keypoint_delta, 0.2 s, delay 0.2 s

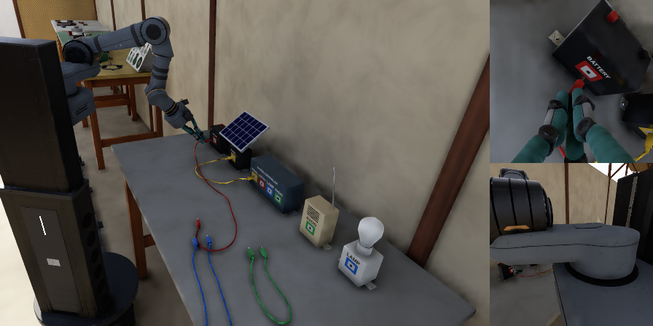R -150 631 1342, 58 76 29, 68 -65 33, 7. Base. Camera 690, 3 48 88, 100 -7 0

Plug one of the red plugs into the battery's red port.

R505499501504496502495506497 B500500500
